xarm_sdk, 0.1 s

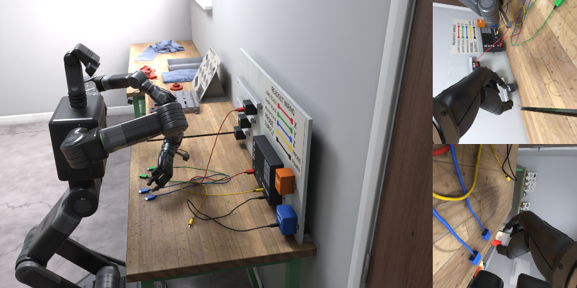R 246 -120 59, -75 -24 -62, 31 -95 0, 20, tips 15 22 124, 15 71 125, 6 43 75, -10 40 66, -22 39 60. L 373 328 194, 66 24 -71, -35 94 0, 19, tips 15 -23 125, 15 -70 126, 7 -44 74, -10 -40 66, -22 -39 59. Base. Camera 291 -1503 908, 14 89 -44, 99 -17 -3
right.set_servo_cartesian([245.6, -119.7, 58.8, -179.9, 51.9, 18.2])
right.set_gripper_position(175)
right.move_thumb(14.8, 22.3, 124.5)
right.move_index(15.4, 70.9, 125.2)
right.move_middle(5.8, 43.3, 74.7)
right.move_ring(-9.5, 40.3, 66.2)
right.move_little(-21.6, 39.1, 59.6)
left.set_servo_cartesian([373.0, 327.5, 194.1, -179.9, 45.1, -159.7])
left.set_gripper_position(167)
left.move_thumb(14.6, -23.1, 124.5)
left.move_index(14.6, -70.5, 126.0)
left.move_middle(6.6, -43.5, 74.1)
left.move_ring(-9.7, -40.1, 65.8)
left.move_little(-21.6, -38.9, 59.3)
base.move(0.0, 0.0, 0.0)

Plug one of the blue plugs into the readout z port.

right.set_servo_cartesian([245.7, -120.8, 31.2, -179.6, 51.8, 18.7])
right.set_gripper_position(177)
right.move_thumb(14.9, 22.2, 124.5)
right.move_index(14.8, 71.4, 125.2)
right.move_middle(5.7, 43.2, 74.6)
right.move_ring(-9.5, 40.3, 66.3)
right.move_little(-20.7, 39.3, 59.9)
left.set_servo_cartesian([373.3, 327.6, 194.0, -180.0, 45.1, -159.8])
left.move_thumb(14.8, -23.5, 124.5)
left.move_index(14.4, -70.1, 125.9)
left.move_ring(-9.8, -40.0, 66.1)
left.move_little(-21.5, -38.9, 59.3)
base.move(0.1, 0.0, 0.0)
